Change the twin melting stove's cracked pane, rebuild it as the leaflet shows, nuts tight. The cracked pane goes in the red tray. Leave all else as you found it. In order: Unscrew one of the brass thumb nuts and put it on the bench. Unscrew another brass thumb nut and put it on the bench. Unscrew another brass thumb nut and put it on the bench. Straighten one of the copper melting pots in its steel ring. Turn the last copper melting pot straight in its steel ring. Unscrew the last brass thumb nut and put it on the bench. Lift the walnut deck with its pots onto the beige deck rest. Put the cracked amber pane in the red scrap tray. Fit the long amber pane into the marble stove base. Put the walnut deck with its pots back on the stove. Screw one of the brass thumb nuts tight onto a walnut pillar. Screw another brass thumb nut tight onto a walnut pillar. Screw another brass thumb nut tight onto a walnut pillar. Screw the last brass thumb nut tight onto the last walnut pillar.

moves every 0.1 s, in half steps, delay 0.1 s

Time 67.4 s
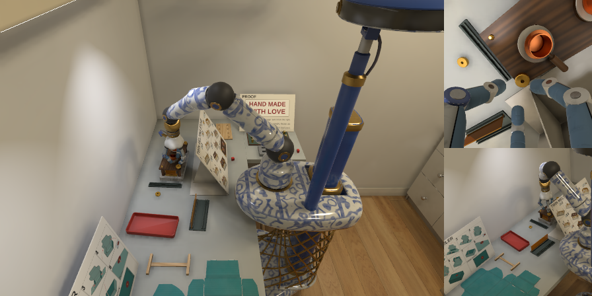C538 R448713495499600500594501535037t500474647i523513647m477513647e502606452

hold
R500500500500500500500
hold
R500502500
R500514500
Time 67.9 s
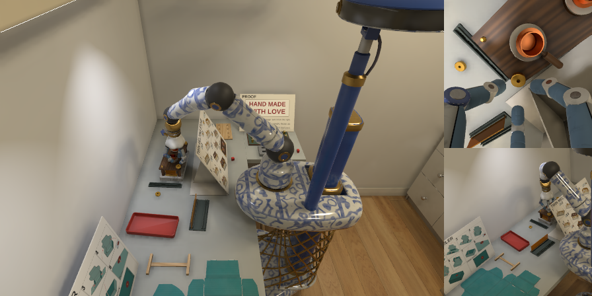C538 R449713496500600500595500531037t500474647i523513647m477513647e501606452

R500528500
R500534500
R500534500
R500528500
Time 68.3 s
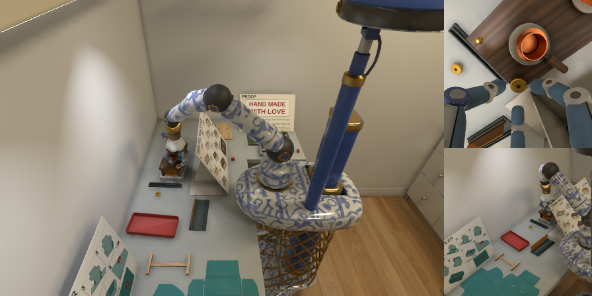C538 R449719496500600500595500531037t500474647i523513647m477513647e499608453

R500522500
R501518501
R500514500
R500508500
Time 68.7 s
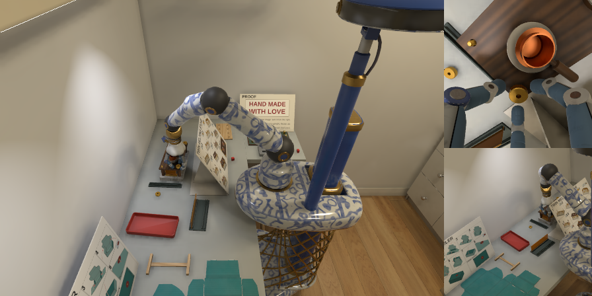C538 R449724496500600500595500531037t500474647i523513647m477513647e497611453

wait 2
R500500500
R500498500t500502500i498498500m503499500
Rt500508500i493496500m508496500
Rt500512500i490494500m511494500
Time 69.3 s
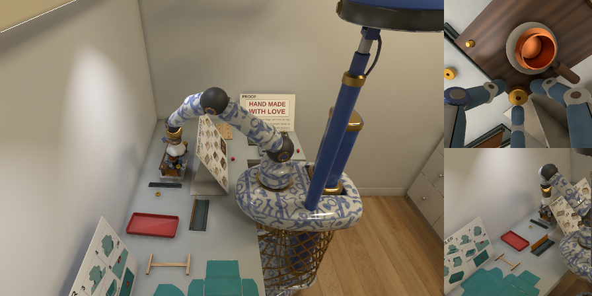C538 R449725496500600500595500531036t500474647i523513647m477513647e497611454

R501498499t500503499i496498499m504497498
R500498500t500504498i494496497m507496496
Rt500504497i494497496m507496495
Rt500509498i490494496m511494496
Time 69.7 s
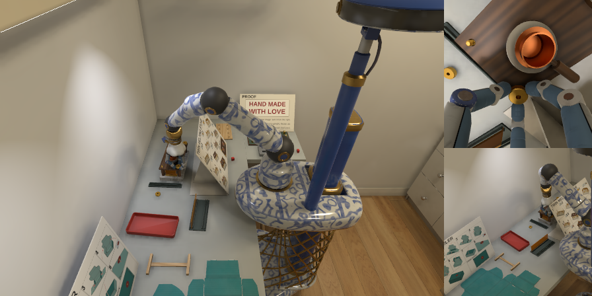C538 R449724496500600500595500531022t500481646i517510646m483509646e497611453

Rt500509497i489494495m512493495
Rt500509497i488493495m513493495
hold
Rm513493493
R500500500500496500500t500509496
R500500500500476500500
